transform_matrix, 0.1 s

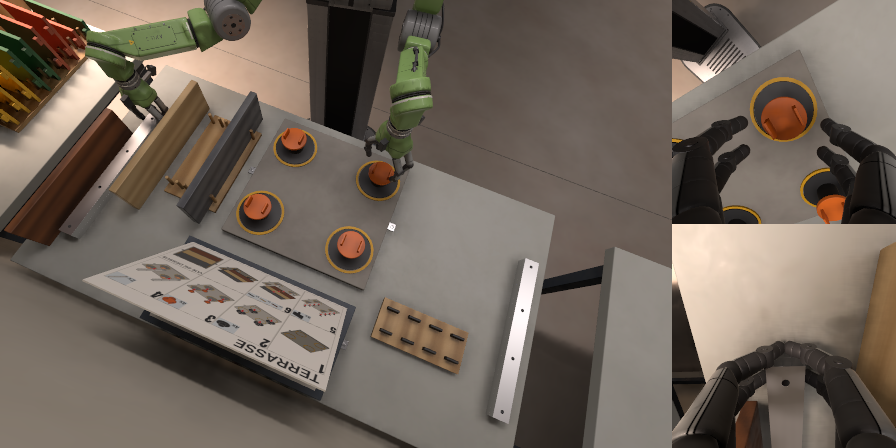R 316 -563 823, 0 0 -100, 25 97 0, 0, tips 19 -5 146, 18 7 146, -18 28 146, -18 -25 146. L 419 162 933, 0 0 -100, 69 72 0, 81, tips 18 48 147, 18 -48 147, -18 -48 147, -18 48 147. Base. Camera 891 44 1691, -34 1 -94, -14 99 6
right matrix: -0.968 0.252 0.002 0.316 0.252 0.968 0.002 -0.563 -0.002 0.002 -1.000 0.823; gripper: 0.000; thumb: 0.019 -0.005 0.146; index: 0.018 0.007 0.146; middle: -0.018 0.028 0.146; ring: -0.018 -0.025 0.146
left matrix: -0.719 0.695 -0.001 0.419 0.695 0.719 0.002 0.162 0.002 0.001 -1.000 0.933; gripper: 0.081; thumb: 0.018 0.048 0.147; index: 0.018 -0.048 0.147; middle: -0.018 -0.048 0.147; ring: -0.018 0.048 0.147
base: 0.000 0.000 0.000

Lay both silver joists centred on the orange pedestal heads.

right matrix: -0.968 0.252 0.001 0.278 0.252 0.968 0.002 -0.553 -0.001 0.003 -1.000 0.823; thumb: 0.019 -0.003 0.144; index: 0.018 0.004 0.145; middle: -0.018 0.023 0.145; ring: -0.018 -0.020 0.145
left matrix: -0.719 0.695 0.000 0.418 0.695 0.719 0.001 0.162 0.001 0.000 -1.000 0.933; index: 0.018 -0.049 0.147
